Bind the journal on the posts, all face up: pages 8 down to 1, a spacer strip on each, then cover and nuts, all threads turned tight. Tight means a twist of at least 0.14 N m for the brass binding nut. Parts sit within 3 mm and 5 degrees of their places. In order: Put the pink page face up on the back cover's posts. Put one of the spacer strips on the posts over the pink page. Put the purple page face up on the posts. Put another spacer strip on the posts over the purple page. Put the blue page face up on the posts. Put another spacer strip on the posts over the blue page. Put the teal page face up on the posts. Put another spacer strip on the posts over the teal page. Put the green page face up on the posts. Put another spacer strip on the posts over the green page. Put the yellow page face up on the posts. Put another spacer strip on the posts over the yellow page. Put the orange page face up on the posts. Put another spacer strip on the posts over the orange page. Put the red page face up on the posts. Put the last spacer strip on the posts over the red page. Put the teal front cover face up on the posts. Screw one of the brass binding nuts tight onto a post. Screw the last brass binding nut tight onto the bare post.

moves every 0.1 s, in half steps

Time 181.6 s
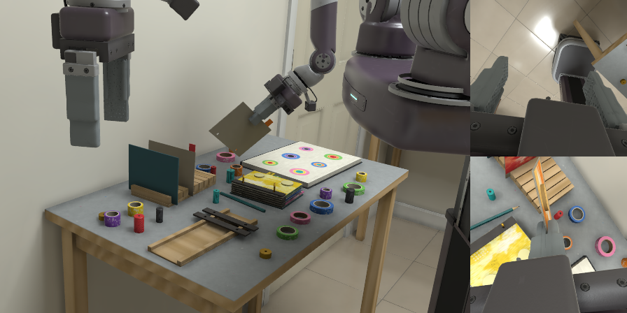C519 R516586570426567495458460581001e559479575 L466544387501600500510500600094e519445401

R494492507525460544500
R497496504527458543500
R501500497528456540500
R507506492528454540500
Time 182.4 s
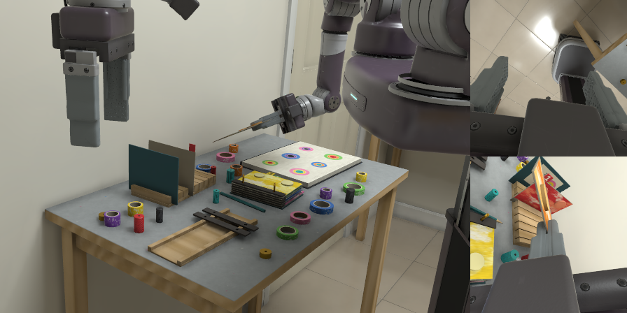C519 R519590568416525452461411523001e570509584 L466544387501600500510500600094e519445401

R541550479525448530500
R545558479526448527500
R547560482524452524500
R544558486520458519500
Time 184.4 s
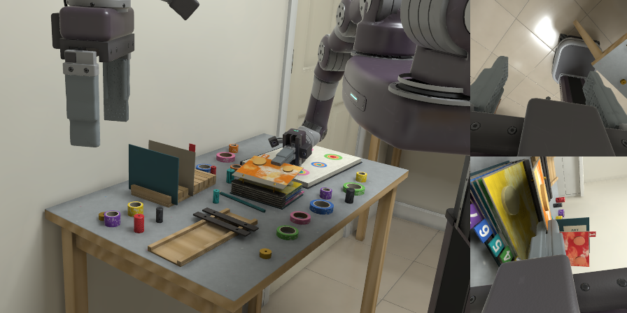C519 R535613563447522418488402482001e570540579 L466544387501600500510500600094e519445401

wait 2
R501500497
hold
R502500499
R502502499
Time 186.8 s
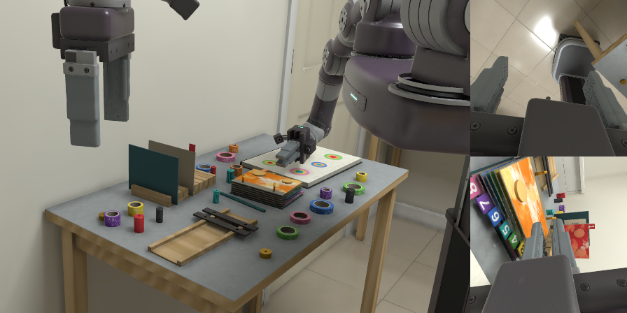C519 R538611569446522419485403483013e573542579 L466544387501600500510500600094e519445401

R468466511493528486500
R448470511492542482500
R435474513491550480500
R434476515488554479500
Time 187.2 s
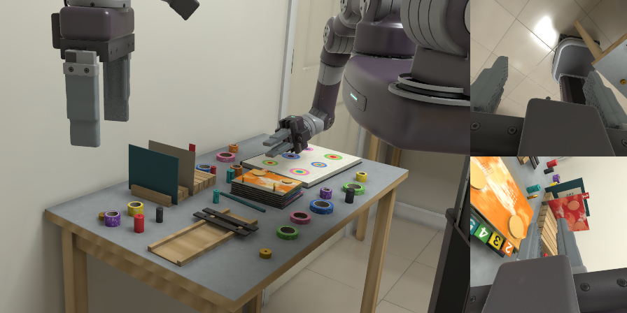C519 R528605572428526435470405495022e572528583 L466544387501600500510500600094e519445401

R442478512486554480500
R449478509484552481500
R454478506483548483500
R461480503482546484500
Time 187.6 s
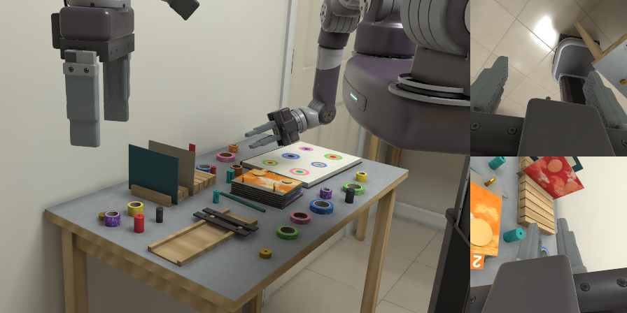C519 R515601575412532463459411520022e569515583 L466544387501600500510500600094e519445401

R466482498477544484500
R471484496475542485500
R475488490476542487500
R478490486474540486500
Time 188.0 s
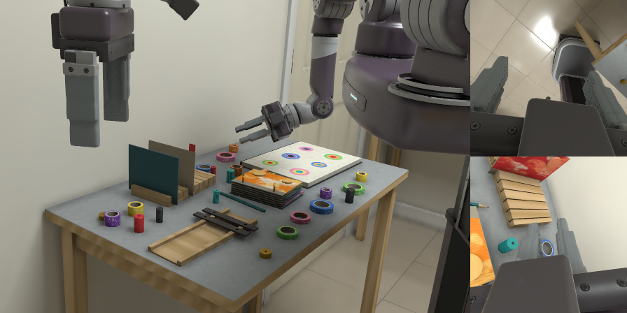C519 R508598574408538487461422548022e562507581 L466544387501600500510500600094e519445401

R480494481472538487500e456476490 Le500500500
R481496474471538485500
R482502466469536486500
R482504458466536485500
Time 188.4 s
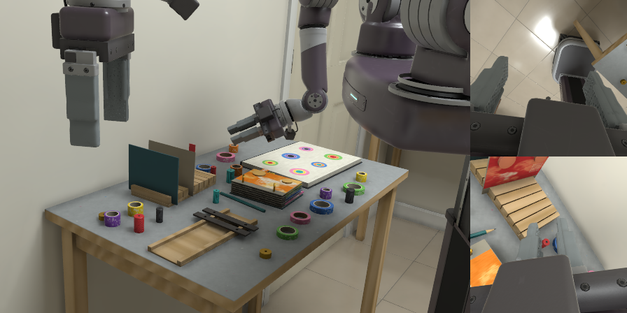C519 R503597569412547503471440574022e552503577 L466544387501600500510500600094e519445401

R483508446464534484500
R482512438463532482500
R483518431464528479500
R485522421463526478500
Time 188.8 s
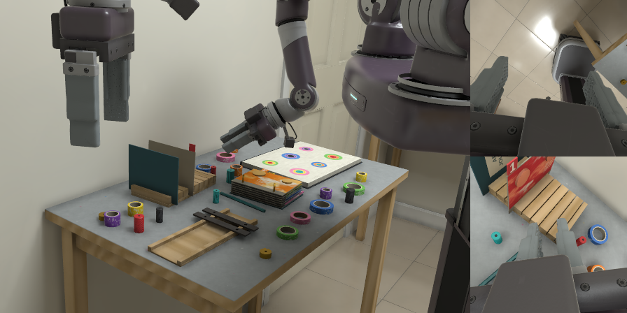C519 R499601556421561508485467593022e534500566 L466544387501600500510500600094e519445401

R488524417465526477500
R488526417467526476500
R491528420468526473500
R495530423469526471500
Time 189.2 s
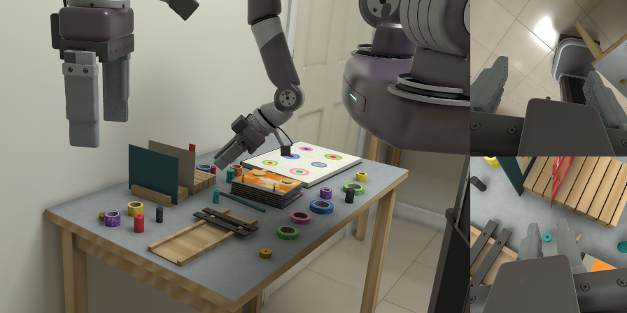C519 R496606540433574506498491600022e516498546 L465544387501600500510500600094e519445401

R496532427472530469500
R502532433474532468500
R506532438476536467500
R509532445479536465500
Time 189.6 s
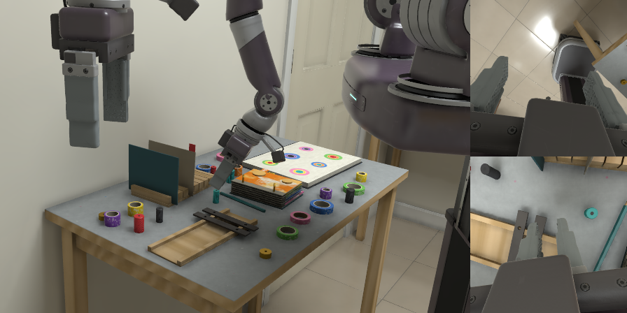C519 R496614522456590502526511596022e506495525 L466544386501600500510500600094e519445401

R515530451483536464500
R522528457487534464500
R528526465492530464500
R530524470493524466500
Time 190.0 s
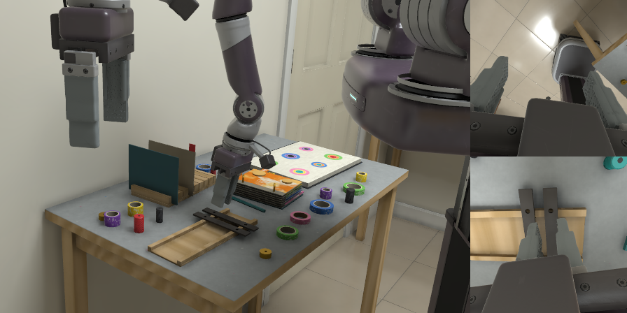C519 R500621513483598501553509585022e503496512 L466544386501600500510500600094e519445401

R527520478495518471500
R523516487499510478500
R514508493499504487500
hold
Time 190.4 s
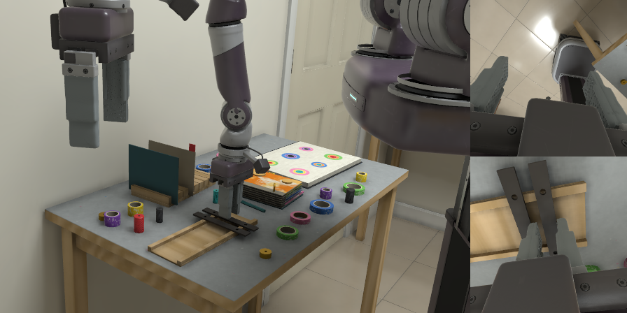C519 R504625509499600500561501579022e502498509 L466544386501600500510500600094e519445401

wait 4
R501498502
hold
hold
hold
R503500501
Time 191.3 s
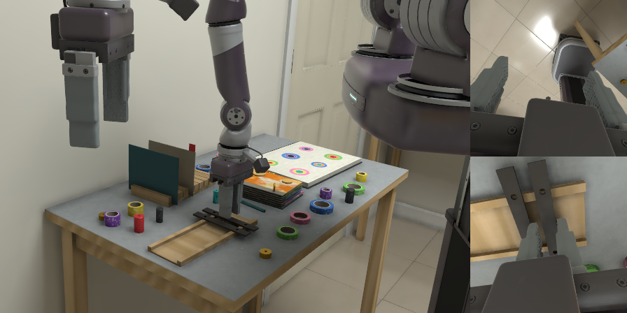C519 R504625509500600499561501579022e502498509 L466544386501600500510500600094e519445401

R504502503
R502506504
R502508504500502500500
R501508502
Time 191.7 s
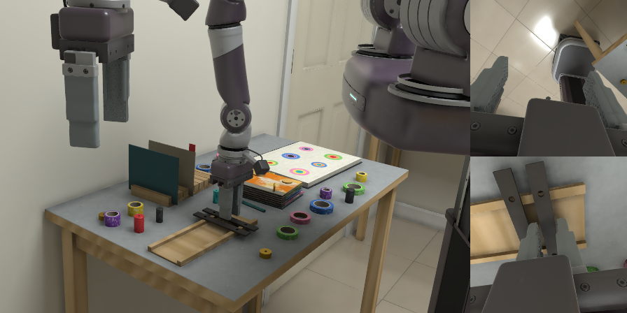C519 R505626509500600500561501579022e502499510 L466544386501600500510500600094e519445401

R501508502
R503508501
R503506501
R502504499
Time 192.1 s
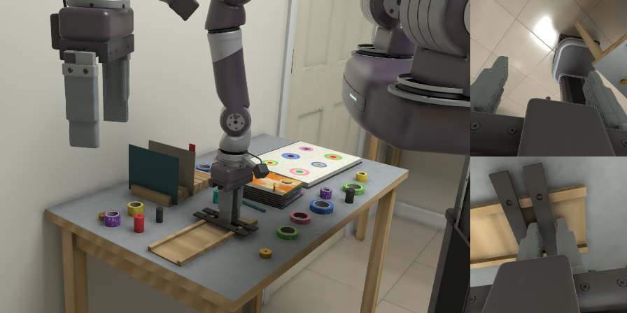C519 R505628510500600500562501579022e502501510 L466544386501600500510500600094e519445401

hold
hold
R501498502501500502478
hold
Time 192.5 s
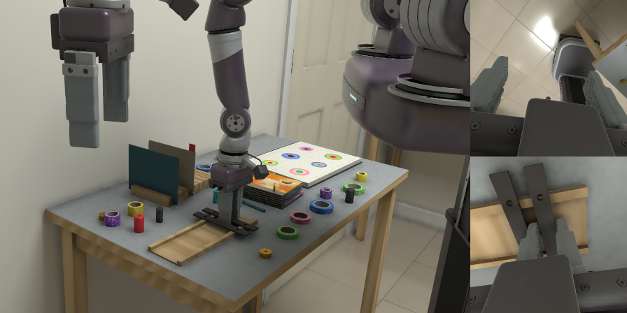C519 R504628510499600500562501579017e502502510 L466544386501600500510500600094e519445401

hold
hold
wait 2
R504488503
R507474510500498500500
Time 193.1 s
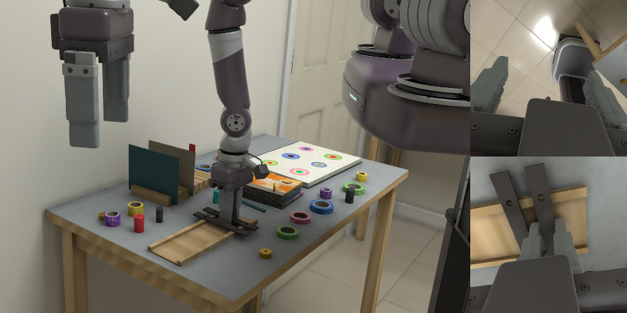C519 R504628510499600500562501579017e502501510 L465544386501600500510500600094e519445401

R517464527499496498500
R527456547499496498500
R537454573500496500500
R545458591500494500500
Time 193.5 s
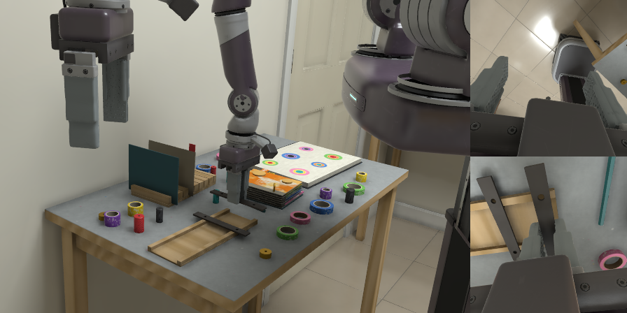C519 R509619520499600499559501581017e504492521 L466544386501600500510500600094e519445401

R551466600500492500500
R550476596502494499500
R541490582502494499500
R532504563
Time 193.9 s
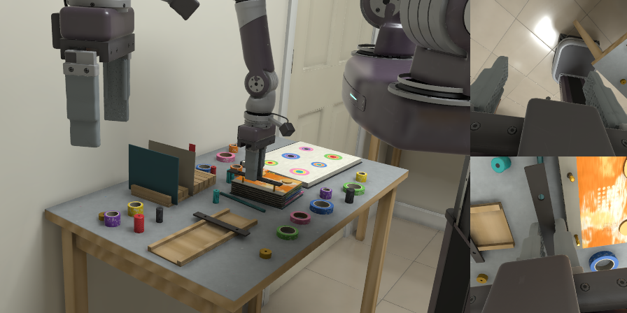C519 R519614540499600498555502583017e514487544 L466544387501600500510500600094e519445401

R521510541502496499500
R512510521
R506506508
hold
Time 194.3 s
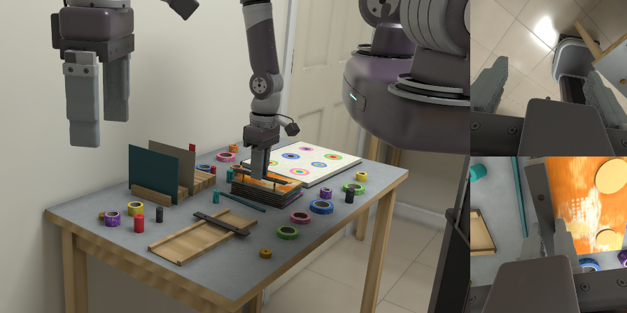C519 R522616546499600499554501584017e517489550 L466544387501600500510500600094e519445401

hold
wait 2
R500500500
R500502500503500501500
R500502500
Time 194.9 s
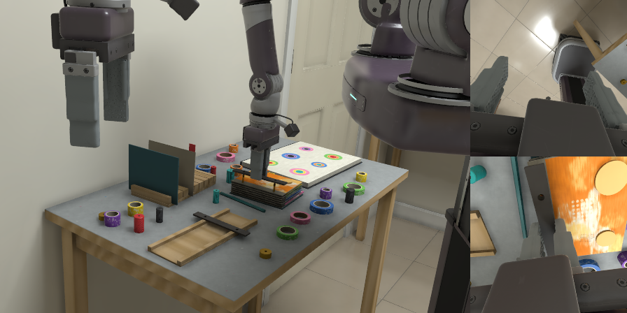C519 R522616546499600500554500584017e517490550 L466544387501600500510500600094e519445401

R500504500
R500506500
R500506500
R502506499
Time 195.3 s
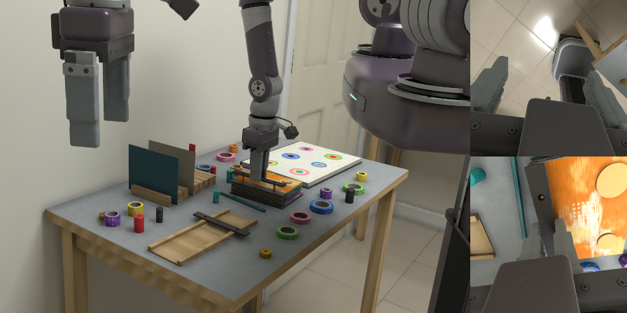C519 R522617546499600501554500584017e517491550 L466544387501600500510500600094e519445401

R502506499
hold
hold
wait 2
R503500501500502500500
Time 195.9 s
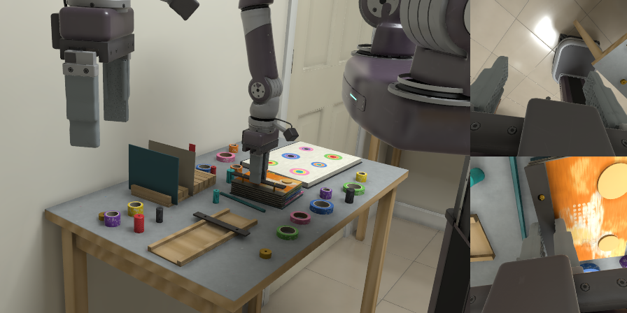C519 R522618546499600500554500584017e517492550 L466544387501600500510500600094e519445401

hold
R503502501499502498500
R503504501
R502506499
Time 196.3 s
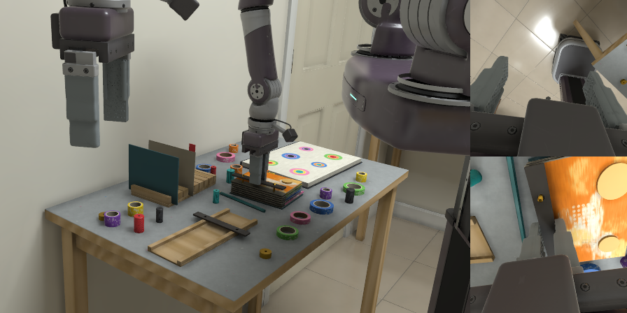C519 R522619547500600500555500584017e517493550 L466544387501600500510500600094e519445401

R502506499
R502508499
R502508499
R502506499
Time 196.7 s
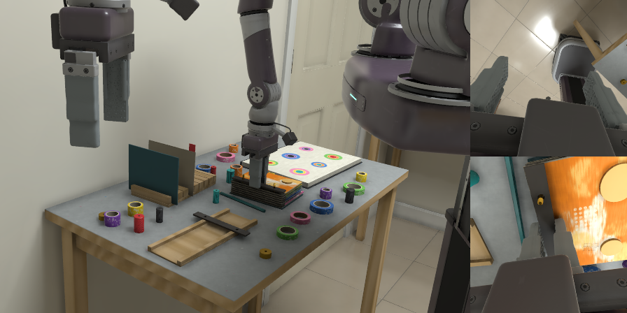C519 R522621546500600500555500584017e516495550 L466544387501600500510500600094e519445401

R502502499501500502510
R502500499
hold
hold
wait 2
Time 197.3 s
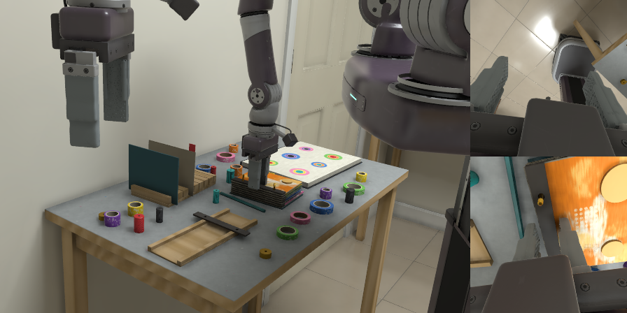C519 R522622546499600500555500584027e516495550 L466544387501600500510500600094e519445401

R496484502
R489464505500500500484
R471446509
R450432512
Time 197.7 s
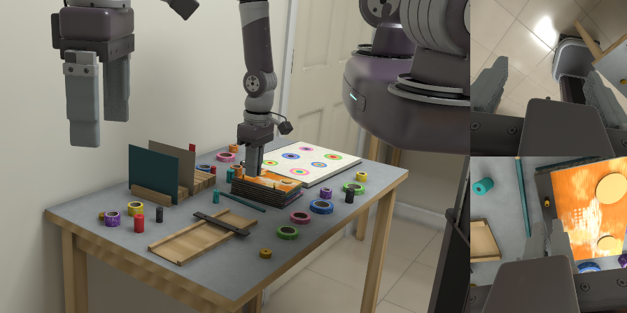C519 R517613548499600501555500584011e516488549 L466544387501600500510500600094e519445401

R426424517500498500500
R409424518
R394432519
R388442515498498501500
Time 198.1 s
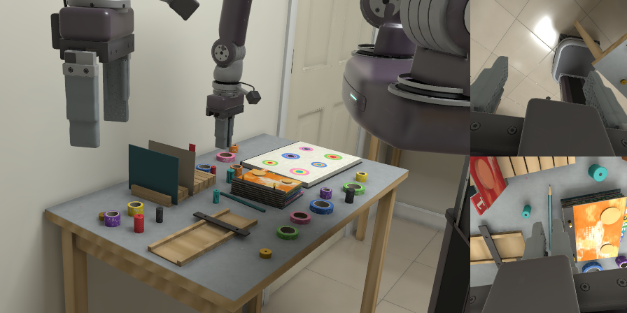C519 R496597552500600501554500584011e516474542 L466544386501600500510500600094e519445401

R386456511
R385468510496498502500
R400484507
R419496502497498504500
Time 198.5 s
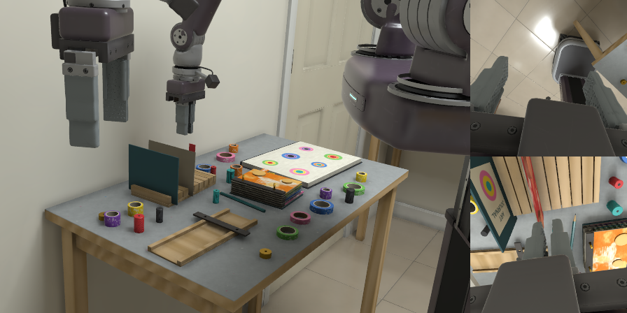C519 R473592553499600499553501585011e511477538 L465544387501600500510500600094e519445401

R447506500497500504500
R473508499
R491506500
R500502500
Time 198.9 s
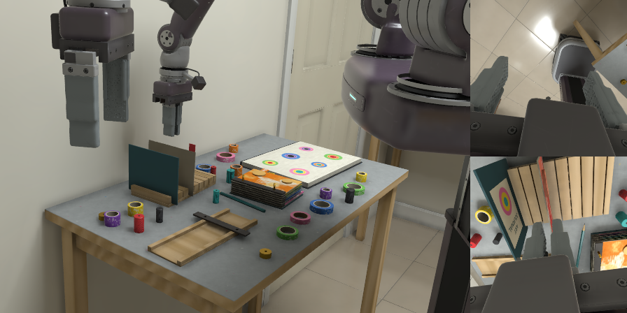C519 R467593553498600498553503585011e508482538 L466544387501600500510500600094e519445401

hold
hold
R503506501
R503514501
R502522499
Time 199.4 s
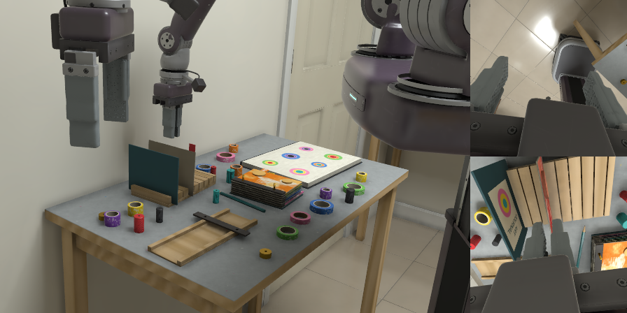C519 R467595553498600498553503585011e508483538 L466544387501600500510500600094e519445401

R502528499
R502532499499500503500
R502534499
R501530497502500499500
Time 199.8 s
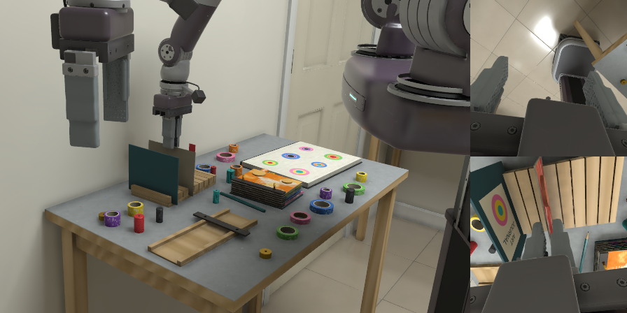C519 R467602553497600497553504585011e507489539 L466544387501600500510500600094e519445401

R500522496504500498500
R498512496504500498500
R501506497504500498500
hold
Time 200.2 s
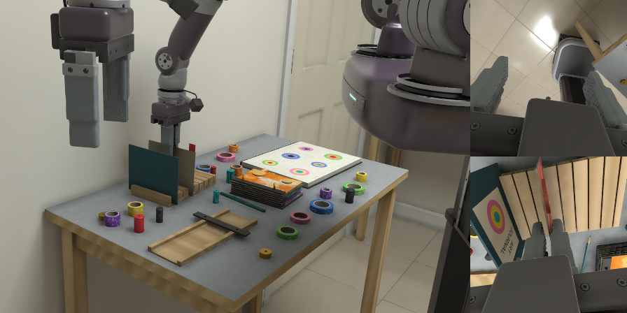C519 R466606553499600500553501585011e506493537 L466544387501600500510500600094e519445401

R502498499
hold
R502498499500500500489
hold
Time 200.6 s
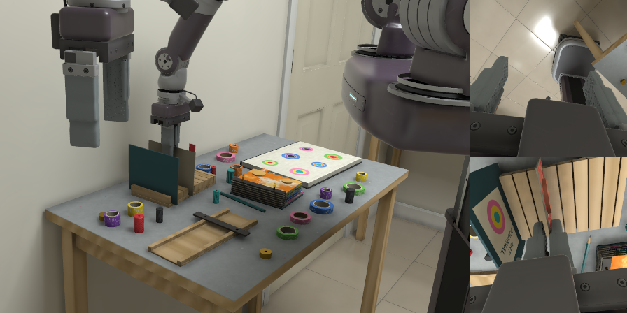C519 R466606552499600500553501585001e505493537 L466544387501600500510500600094e519445401

hold
hold
R502494499
R502488499
R502480499
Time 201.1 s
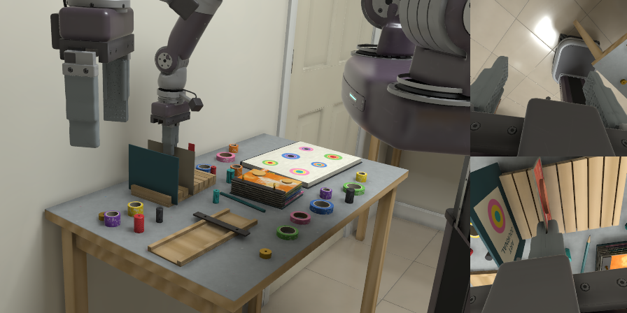C519 R466605552500600500553500585001e506492537 L466544387501600500510500600094e519445401

R503474501
R503474501
R502478499
R502484499
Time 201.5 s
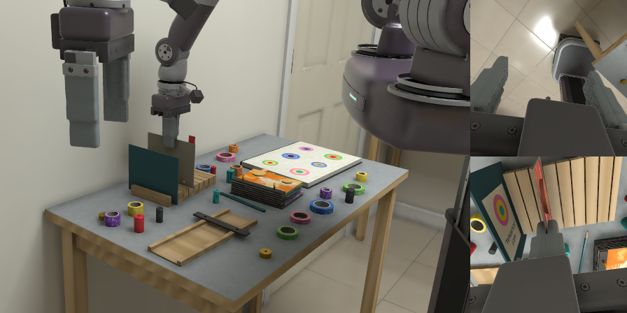C519 R466600552499600500553501585001e506488537 L466544386501600500510500600094e519445401

hold
hold
hold
R503492501503496507500
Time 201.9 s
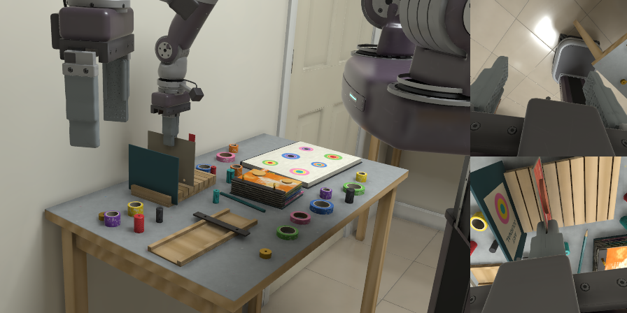C519 R466599552499600500553501585001e507487537 L465544387501600500510500600094e519445401

R504486503506494513500
R506482504509492520500
R507482506511490524500
R510482507515486526500
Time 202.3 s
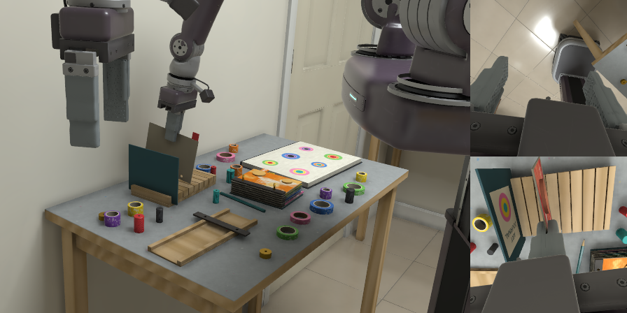C519 R467596553483598507546502589001e509480536 L466544386501600500510500600094e519445401

R510482511515486526500
R510480513516486525500
R513480514519486526500
R515478517519486526500
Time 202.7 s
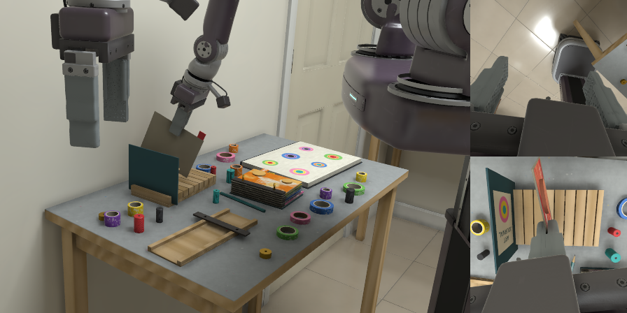C519 R469592556463591516536498593001e513475537 L466544387501600500510500600094e519445401

R518476520520488524500
R521474521524486522500
R525474521527484520500
R530474521529480520500
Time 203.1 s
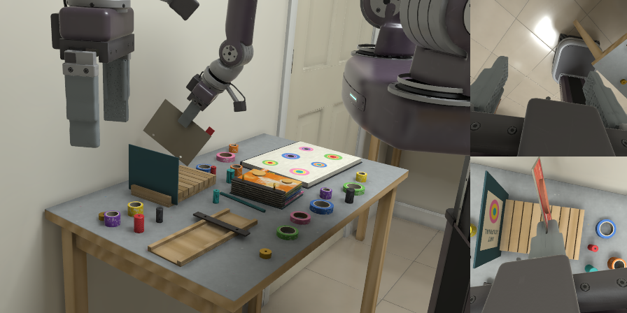C519 R474587561446580527526486595001e517473539 L466544387501600500510500600094e519445401

R534476521532476516500
R539478522537470513500
R543478522539466513500
R547482520542464509500
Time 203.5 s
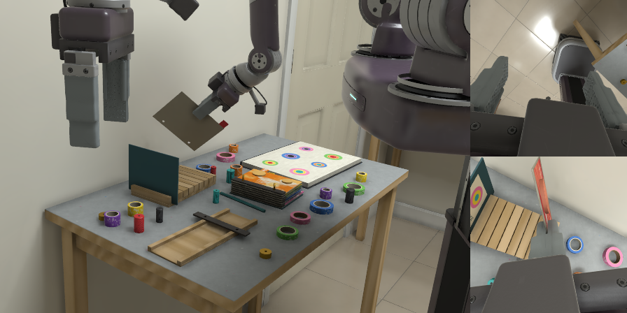C519 R482582565431565532506461592001e522475545 L466544387501600500510500600094e519445401

R547486520544464508500
R550492521543464506500
R548496522540466505500
R546502523540466505500
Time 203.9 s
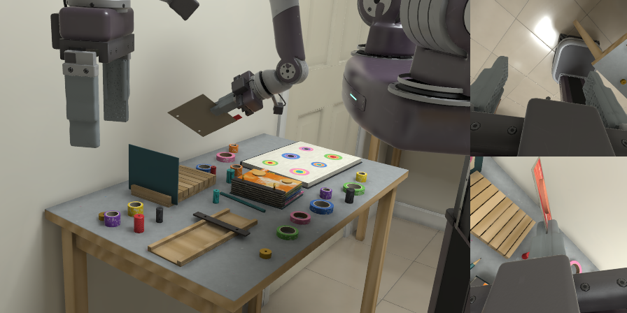C519 R493580570420552531486434574001e531482557 L466544387501600500510500600094e519445401

R543508522537466505500
R542514518535466504500
R538516515535466504500
R534520511530464503500
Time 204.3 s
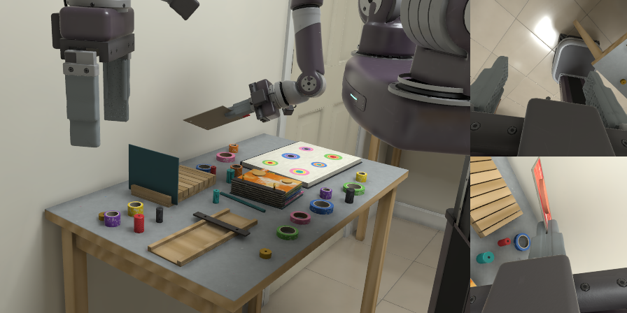C519 R501584574412542522472417548001e546491570 L466544387501600500510500600094e519445401

R529524506528464502500
R527526501523462502500
R525528497521462503500
R523530493518460505500
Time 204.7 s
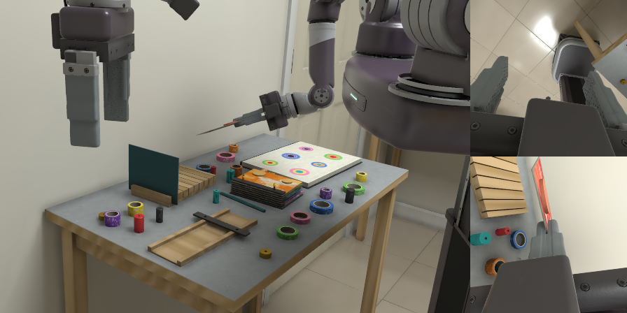C519 R507590574407537503464410523001e559499577 L466544387501600500510500600094e519445401

R521530488515458504500
R524528484513458505500
R525528482511460506500
R528530480510458507500
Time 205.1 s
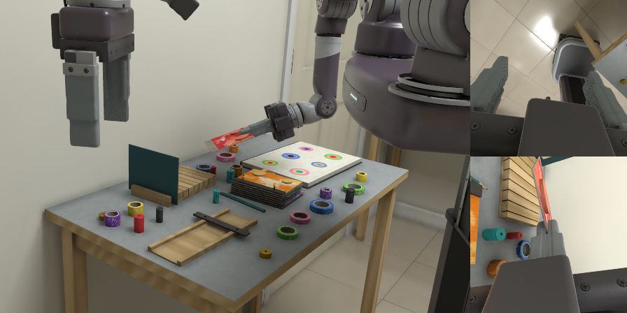C519 R511596572408535480463407505001e565508580 L466544387501600500510500600094e519445401

R530528479507458506500
R535526479503456507500
R539526479503454507500
R546526476502452508500
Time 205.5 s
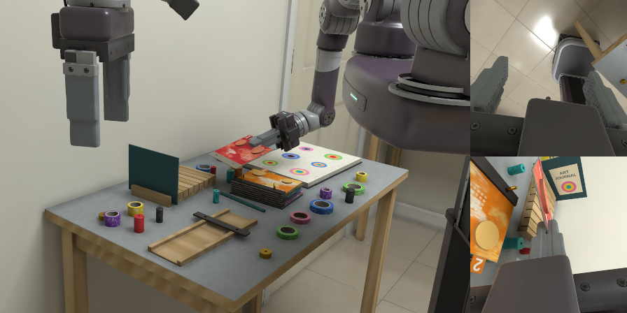C519 R520604567420531449471405488001e568518582 L466544387501600500510500600094e519445401

R553524475501450511500
R554524479499450512500
R556522483496454511500
R547518487496462511500
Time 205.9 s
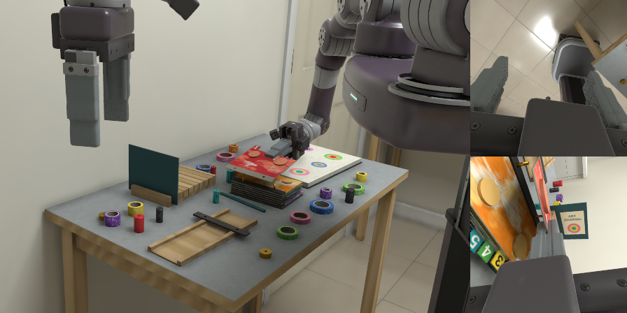C519 R532609564441524423484403482001e569531581 L466544387501600500510500600094e519445401

R533512491497472508500
R517504494498486505500
hold
hold
hold
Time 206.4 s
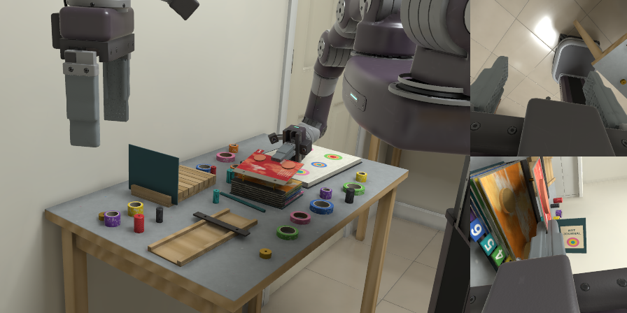C519 R535611563448522418488402482001e569538579 L466544387501600500510500600094e519445401

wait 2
R501498497
hold
R501496497
hold
R501498497
hold
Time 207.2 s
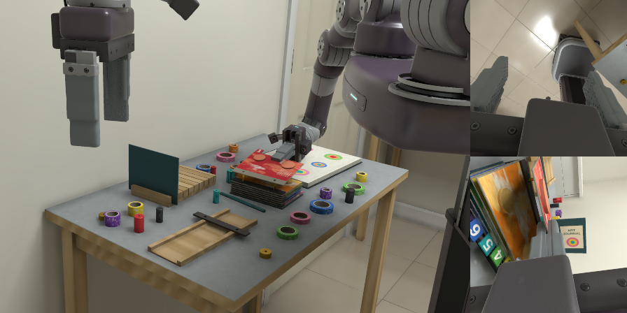C519 R534611563447522418488402482001e569537579 L466544387501600500510500600094e519445401

R501500497
R501502497
R499504498498500501500
R500506500
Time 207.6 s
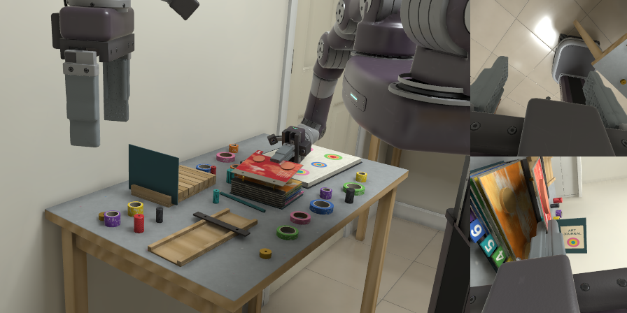C519 R534612563447521418489402482001e569539579 L466544387501600500510500600094e519445401

R502506499
R502506499
R502506499
hold
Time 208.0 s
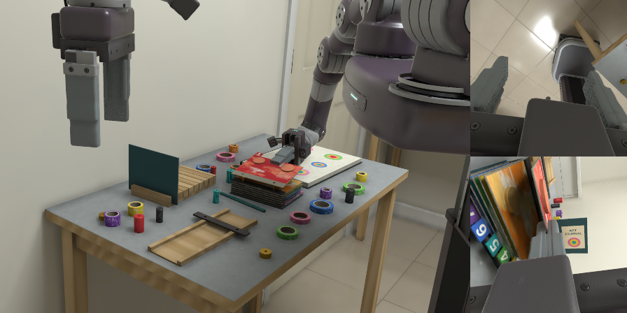C519 R534613563447520417489402483001e569542578 L466544387501600500510500600094e519445401

R501504497
hold
R502498499500500500500
R501498497501500497500
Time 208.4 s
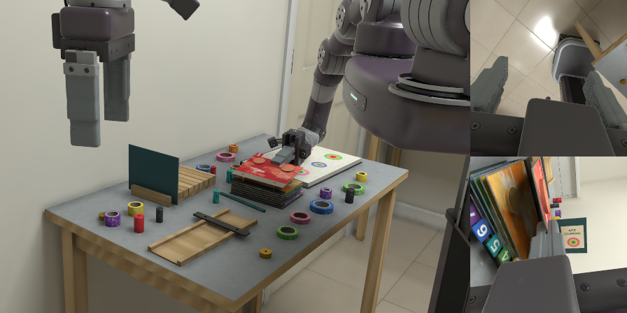C519 R534613563447519417490402484001e569542577 L466544387501600500510500600094e519445401

R499498498
hold
hold
hold
R502498499502500499500
